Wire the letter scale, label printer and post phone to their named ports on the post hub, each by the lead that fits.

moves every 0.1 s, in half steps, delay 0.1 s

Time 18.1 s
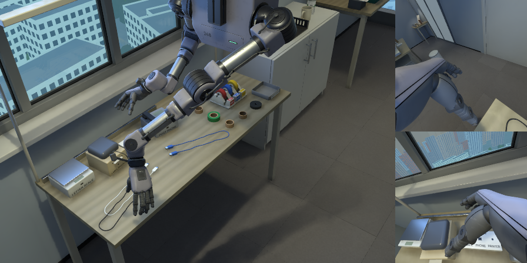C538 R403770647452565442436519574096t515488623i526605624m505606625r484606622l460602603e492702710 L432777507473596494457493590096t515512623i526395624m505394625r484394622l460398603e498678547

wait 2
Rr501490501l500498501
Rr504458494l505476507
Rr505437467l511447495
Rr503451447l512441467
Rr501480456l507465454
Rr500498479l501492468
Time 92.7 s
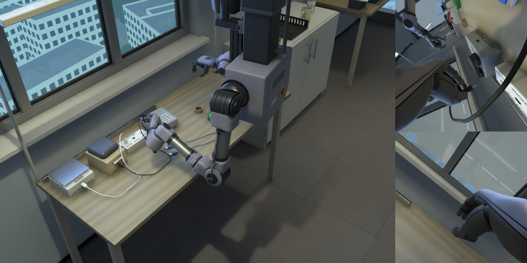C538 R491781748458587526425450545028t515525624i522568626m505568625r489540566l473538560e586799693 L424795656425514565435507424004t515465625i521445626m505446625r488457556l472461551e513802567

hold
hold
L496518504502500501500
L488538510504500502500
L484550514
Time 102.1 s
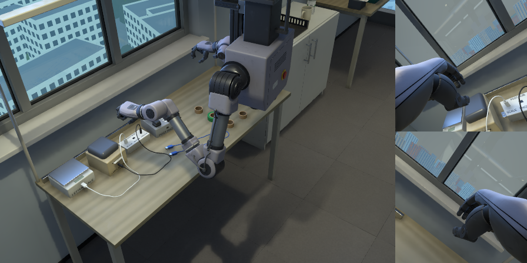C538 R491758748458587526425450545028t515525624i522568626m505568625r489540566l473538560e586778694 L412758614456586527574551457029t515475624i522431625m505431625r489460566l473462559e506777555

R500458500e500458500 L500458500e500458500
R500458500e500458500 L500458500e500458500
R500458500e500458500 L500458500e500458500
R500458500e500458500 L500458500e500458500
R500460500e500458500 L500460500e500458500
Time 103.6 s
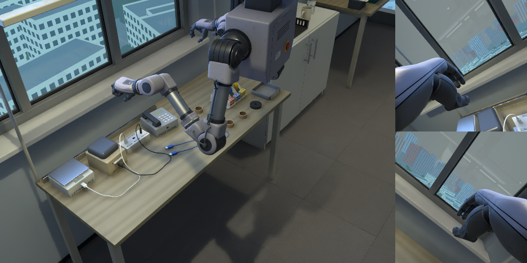C538 R491728748458587526425450545028t515525624i522568626m505568625r489540566l473538560e586746693 L412728614456586527574551457029t515475624i522431625m505431625r489460566l473462559e507746554

hold
hold
hold
B500501502
B499503509
B499505520
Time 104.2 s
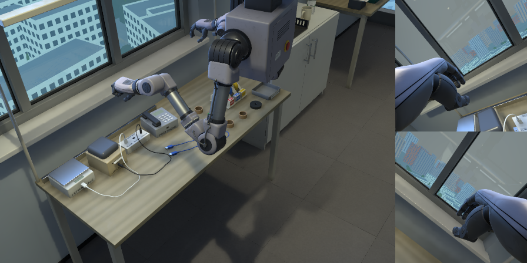C538 R491727748457587525425450544028t515525624i522568626m505568625r489540566l473538560e586746693 L412728614456586527574551457029t515475624i522431625m505431625r489460566l473462559e507746554

L501500498 B498508532
B497511541
B496514550
B495517558
B494518565
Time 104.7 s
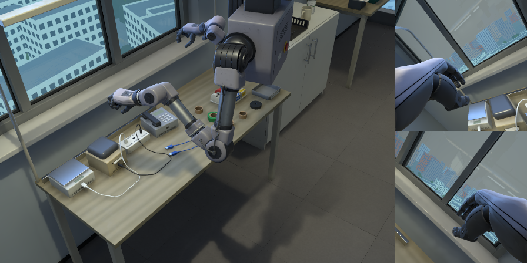C538 R471728731454587519420450533028t515525624i522568626m505568625r489540566l473538560e575746691 L413728587453586520580551468029t515475624i522431625m505431625r489460566l473462559e514746544

B494520573
B494521576
B493522579
B492522582
B493522581
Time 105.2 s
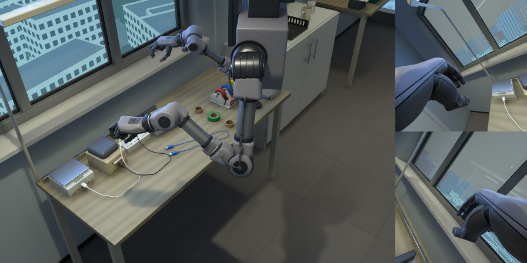C538 R442727691451587506414451510028t515525624i522568626m505568625r489540566l473538560e553746681 L425728537449586507585551491029t515475624i522431625m505431625r489460566l473462559e534746523

B493522581
B493521577
B494519573
B494518569
B495517562
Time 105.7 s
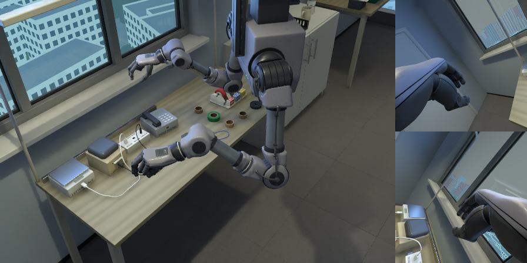C538 R424728643451587492414451485028t515525624i522568626m505568625r489540566l473538560e533746665 L452728491449586492584551516029t515475624i522431625m505431625r489460566l473462559e560746508

B496515554
B496513546
B497510537
B498508527
B499504516
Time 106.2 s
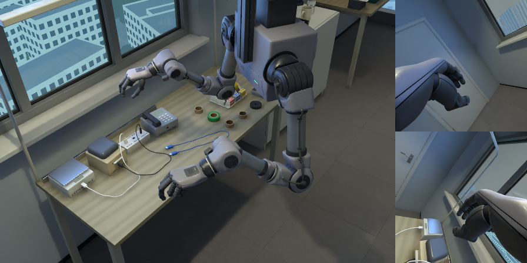C538 R420728612454587483418451470028t515525624i522569626m505568625r489540566l473538560e523746652 L474728467452586483580551530029t515475624i522431625m505431625r489460566l473462559e579746503

hold
hold
hold
hold
hold
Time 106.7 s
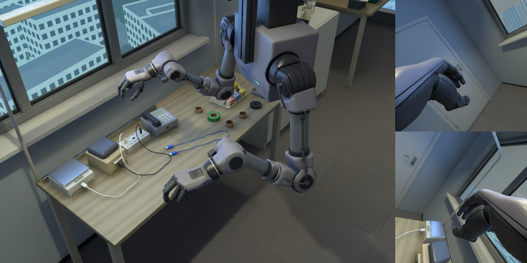C538 R420727609454587482419450469028t515525624i522569626m505568625r489540566l473538560e521746650 L476728465452586482580551532029t515475624i522431625m505431625r489460566l473462559e582746503

hold
R509520509495510493500
R521542520488524483500
R532562530484534474500
R538578537481544470500
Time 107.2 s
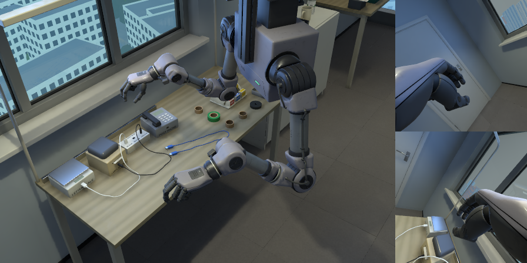C538 R423733612459589482412456481028t515525624i522569626m505568625r489540566l473538560e525747650 L476728465452586482580551532029t515475624i522431625m505431625r489460566l473462559e582746503

R543592544479552470500
R548600547481556470500
R551606550483558471500
R553612551486558475500
R552612548487556480500
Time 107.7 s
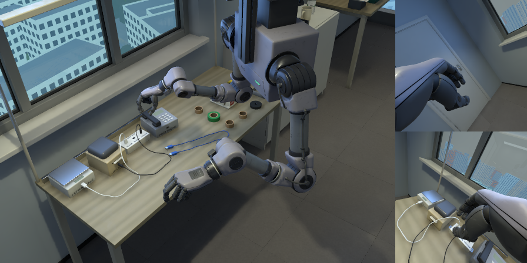C538 R436759624475595481407482532028t515525624i522569626m505568625r489540566l473538560e542748646 L476728465452586482580551532029t515475624i522431625m505431625r489460566l473462559e582746503

R553616547491558482500
R551614546496554487500
R549614545498550490500
R548608542501546494500
R546604538502542496500
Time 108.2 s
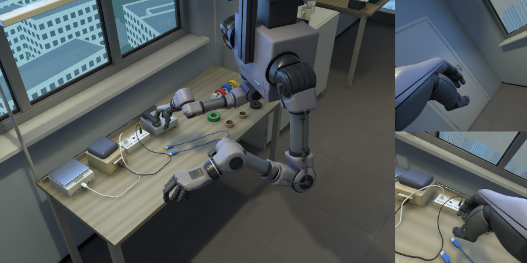C538 R450790637479597486432496573028t515525624i522569626m505568625r489540566l473538560e555746644 L476728465452586482580551532029t515475624i522431625m505431625r489460566l473462559e582746503

R538590532501534498500
R534580530503530499500
R528564525503524499500
R519546516502516501500
R511526510502508501500
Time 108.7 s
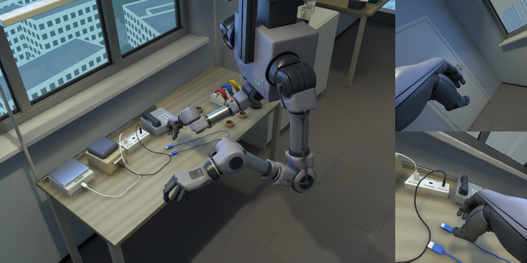C538 R459811645478597494455495589028t515525624i522569626m505568625r489540566l473538560e558745643 L476728465452586482580551532029t515475624i522431625m505431625r489460566l473462559e582746503

hold
hold
hold
R491512496t500501500i500499500
R485526495500502500500t500508499i500495499m500496499r500500499l500500499
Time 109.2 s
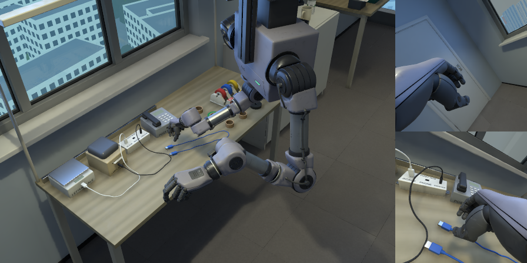C538 R460814646477597495457494590028t515525624i522569626m505568625r489540566l473538560e558745643 L476728465452586482580551532029t515475624i522431625m505431625r489460566l473462559e582746503

R481534493t500501500i500498500m500499500r500501500
R483536494t500506499i500496499m500497499r500500499
R487534494t500498500i500501500m500500501r500500501
R491530496l500500501
R496524498t500497501
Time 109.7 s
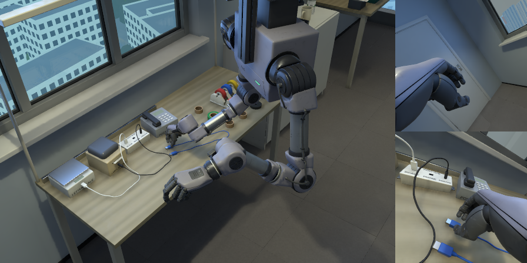C538 R455822644477597496458494590021t515530624i522565625m505566625r489540566l473538559e551747640 L476728465452586482580551532029t515475624i522431625m505431625r489460566l473462559e582746503

R498518499
R500510500
hold
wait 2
R500502500
R500506500
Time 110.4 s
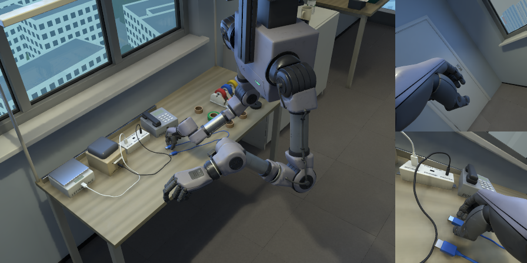C538 R455826644477597495458494590023t515528624i522566625m505566626r489540567l473538560e549748639 L476728465452586482580551532029t515475624i522431625m505431625r489460566l473462559e582746503

R500508500
R500508500
Rt500504500i500498500m500496500
R500504500t500506500i500496500m500495500
Rm500495500
Rt500506500i500496500m500495500
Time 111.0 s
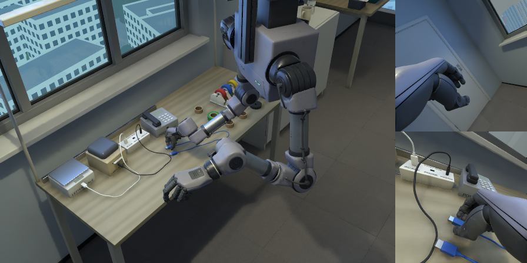C538 R455826644477597495458495590019t515529625i522564625m505563625r489540567l473538560e549748639 L476728465452586482580551532029t515475624i522431625m505431625r489460566l473462559e582746503

Rt500505500i500496500m500495500
R504504497t500500499i500496500m500499500
Rt501508497i500498499m500497498r500500499l500500499
Rt502522492i499492497m500491496r500500497l500500498
Rt504533485i499486494m500485493l500500497
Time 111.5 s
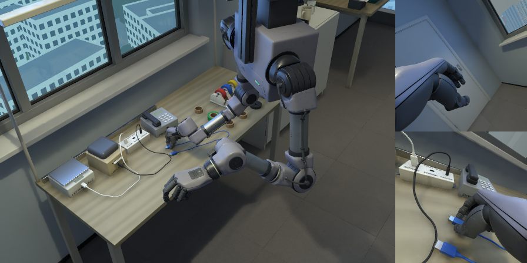C538 R455826644477597496458494590012t515533624i522560625m505560625r489540566l473538560e549748639 L476728465452586482580551532029t515475624i522431625m505431625r489460566l473462559e582746503

Rt504534483i499483493m500483492r500500497
Rr500500497l500500498
R501504498t505532484r500500497l500500498
Rr500500497l500500498
R503506499r500500497l500500498
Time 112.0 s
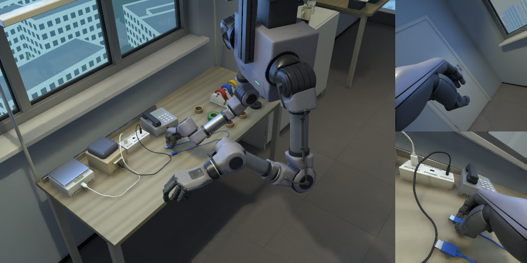C538 R455826644477597496458494590009t515536624i522561625m505560625r489540561l473538556e549748639 L476728465452586482580551532029t515475624i522431625m505431625r489460566l473462559e582746503

hold
Ri499483493r500501498l500501498
hold
hold
R503490499498504499500r500501498l500501498
R506478501498510499500
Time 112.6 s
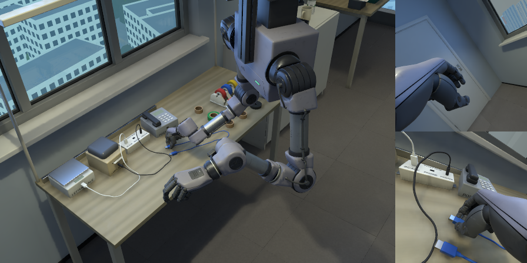C538 R455826644477597496458494591009t515536624i522561625m505560625r488541557l473539553e549748639 L476728465452586482580551532029t515475624i522431625m505431625r489460566l473462559e582746503

R512466504496524500500t504529486i499484493m500484492r500501499l500501499
R519462507494540499500t503523491i499488495m500487494r500501499l500501499
R527462509494560499500t504524490i499487495
R532466512494576499500t504528488i499485495m500485493
R537478512496584498500t505531485i499483494m500483492
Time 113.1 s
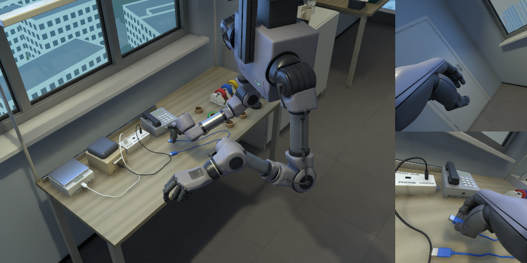C538 R460817646477597499493499600009t515536624i522561625m505560625r488543555l472540550e550748637 L476728465452586482580551532029t515475624i522431625m505431625r489460566l473462559e582746503

R537488512502584496500t505533484i499482493m500483491r500500501
R537498512507582495500
R530506511508574493500
R527512509508562493500
R521510508508544493500
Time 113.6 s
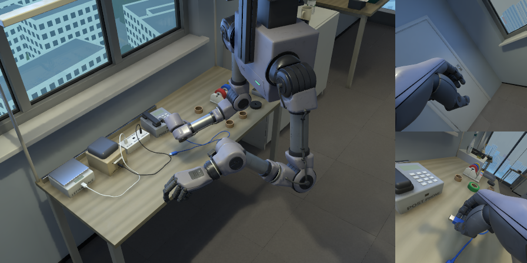C538 R470816650485597517560496580009t515536624i522560625m505559625r488543556l472540550e539749633 L476728465452586482580551532029t515475624i522431625m505431625r489460566l473462559e582746503

R512506504507524495500t504530486i499484493m500485492
R504502502t504527488i499486494m500486493r500500499
Rt503523490i499488495m500488494
hold
R496500503t503524490
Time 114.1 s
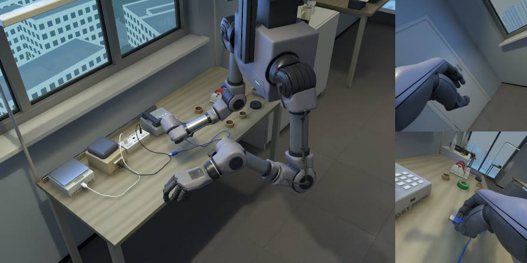C538 R472817651491597522571491569009t515535624i522560625m505559625r488543555l472540550e534749632 L476728465452586482580551532029t515475624i522431625m505431625r489460566l473462559e582746503

R482504518
R466508537499500502500
R452508552
R446508558499500502500t504526489i499487495m500487494r500500501
R452506552499500502500
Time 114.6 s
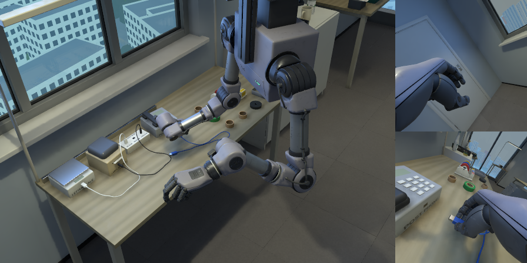C538 R464819659490597522571492570009t515535624i522560625m505559625r488543555l472540550e528749637 L476728465452586482580551532029t515475624i522431625m505431625r489460566l473462559e582746503

R459504547t504530487i499485494m500485493
R471500535t504533484i499483493m500484491
R479500523t503526489i499487495m500487494r500500499
R490500511t503524490m500488494
hold
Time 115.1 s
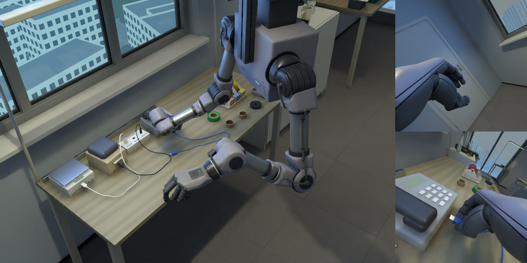C538 R456819669489597522571492570009t515536624i522560625m505559625r488543555l472540550e518747642 L476728465452586482580551532029t515475624i522431625m505431625r489460566l473462559e582746503

hold
hold
R497498501499500502500
R496498504
R495498506501500503500
R495500506
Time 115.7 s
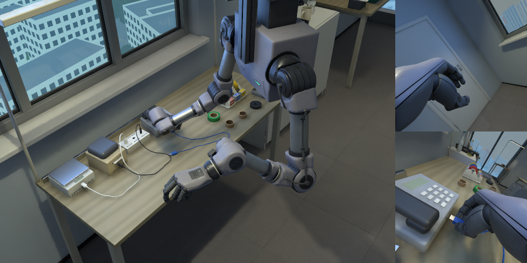C538 R455819669488597521571493570009t515536624i522560625m505559625r488543555l472540550e518747643 L476728465452586482580551532029t515475624i522431625m505431625r489460566l473462559e582746503

R495500506
R492500507
R492498507498502499500
R490498506
R489496508500502500500t504528488i499486495m500486493r500500501
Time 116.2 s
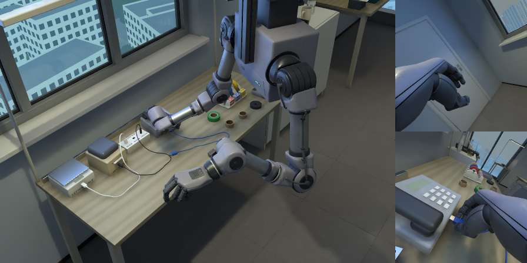C538 R454819671489597521572494569009t515536624i522560625m505559625r488543555l472540550e516746644 L477728465452586482580551532029t515475624i522431625m505431625r489460566l473462559e582746503

R488496510502504501500t505531486i499484494m500484492
R486496511t506534483i499482493m500482491
R485496513501502503500
R485496513501502503500
R485494513
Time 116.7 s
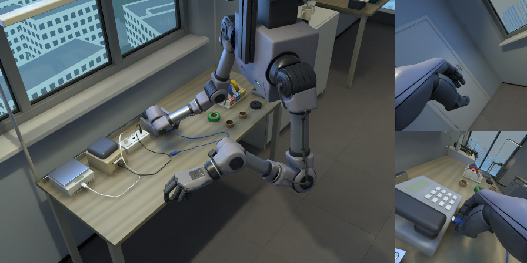C538 R452819672489597521574494567009t514536624i522560625m505559625r488543556l472540550e514746644 L477728465452586482580551532029t515475624i522431625m505431625r489460566l473462559e582746503

R486494511502502501500
hold
hold
hold
hold
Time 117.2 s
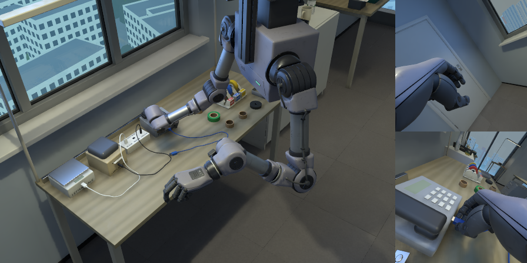C538 R451819672490597522575493566009t514536624i522560625m505559625r488543556l472540550e512745644 L477728465452586482580551532029t515475624i522431625m505431625r489460566l473462559e582746503

hold
hold
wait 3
R495498506
R491498509
R490498511
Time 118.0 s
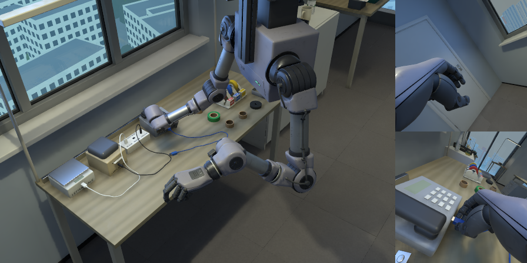C538 R451819673489597522575493566009t514536624i522560625m505559625r488543556l472540550e512745644 L477728465452586482580551532029t515475624i522431625m505431625r489460566l473462559e582746503

R488498514t507534483i499482492
R487498516
R485496517
R485496517
R482496518
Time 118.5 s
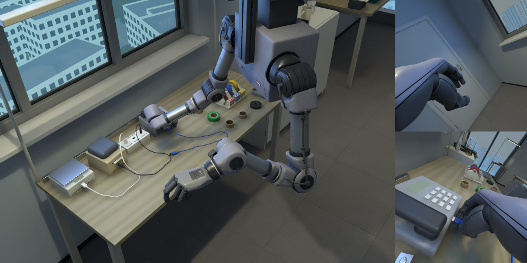C538 R450819674490597522575493566009t514536624i522559625m505559625r488543556l472540550e510745645 L477728464452586482580551532029t515475624i522431625m505431625r489460566l473462559e582746503

R482496518
R481496520
R480494521t509534483m500482490
R480494521
R480494521
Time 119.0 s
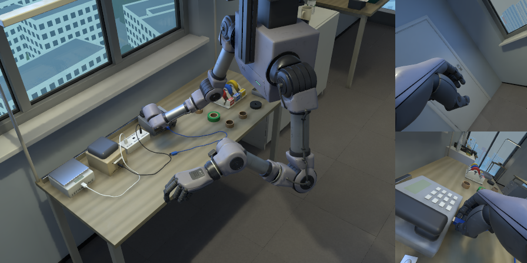C538 R448819676490597521575493566009t513536624i522559624m505559625r488543556l472540550e508744646 L477728464452586482580551532029t515475624i522431625m505431625r489460566l473462559e582746503

R479494523
R479494523
R478494522t506535482i499484493m500483491
R478494522501498503500
R476494521501496503500
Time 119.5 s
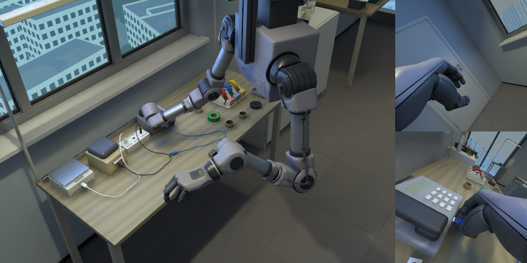C538 R447819678490597521575493566009t513536624i522559624m505560625r488543556l472540550e506743646 L477728464452586482580551532029t515475624i522431625m505431625r489460566l473462559e582746503

R475492519503496504500
R476492517503496504500
R474490516503494504500
R474490516
R475490514503496504500
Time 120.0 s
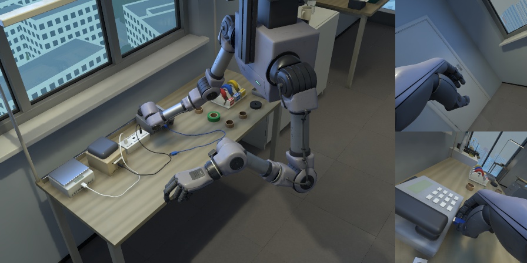C538 R445819679489597521573494568009t512537623i522560625m505560625r488543556l472540550e505743646 L477728464452586482580551532029t515475624i522431625m505431625r489460566l473462559e582746503

hold
hold
R476492508501498503500
hold
hold
